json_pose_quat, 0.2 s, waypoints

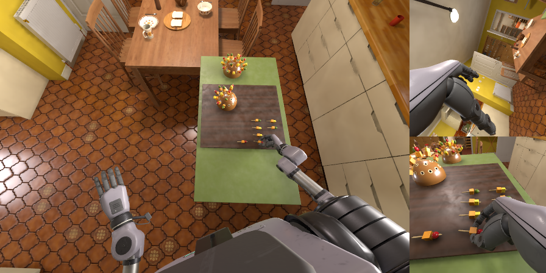R 302 -427 23, 28 51 -82, 72 -67 -17, 2, tips 16 35 124, 22 60 125, 5 45 62, -12 43 55, -28 40 51. L 331 315 261, 68 42 -61, -73 29 -62, 96, tips 15 12 123, 26 -105 124, 5 -106 125, -16 -106 122, -40 -102 103. Base. Camera 209 -18 840, 29 -11 -95, -35 -94 0
{"right": {"position": [0.302, -0.427, 0.023], "rotation": [0.192, -0.884, -0.358, -0.233], "gripper": 0.002, "thumb": [0.016, 0.035, 0.124], "index": [0.022, 0.060, 0.125], "middle": [0.005, 0.045, 0.062], "ring": [-0.012, 0.043, 0.055], "little": [-0.028, 0.040, 0.051]}, "left": {"position": [0.331, 0.315, 0.261], "rotation": [0.438, -0.592, 0.672, -0.076], "gripper": 0.096, "thumb": [0.015, 0.012, 0.123], "index": [0.026, -0.105, 0.124], "middle": [0.005, -0.106, 0.125], "ring": [-0.016, -0.106, 0.122], "little": [-0.040, -0.102, 0.103]}, "base": [0.000, 0.000, 0.000]}

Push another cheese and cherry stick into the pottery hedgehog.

{"right": {"gripper": 0.000, "thumb": [0.018, 0.045, 0.121], "index": [0.020, 0.050, 0.121], "middle": [0.005, 0.046, 0.062], "ring": [-0.012, 0.043, 0.056], "little": [-0.027, 0.040, 0.051]}}
